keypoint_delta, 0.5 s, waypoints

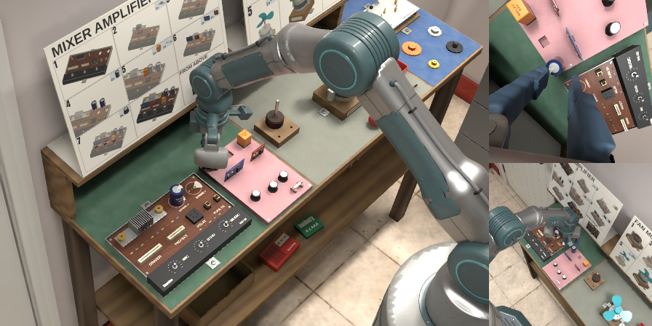R 35 1360 1120, 0 100 0, 1 0 -100, 37. Base. Camera 1429, 6 77 63, 100 -8 0

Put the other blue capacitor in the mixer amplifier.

R521504522473500492531500509 B500500500
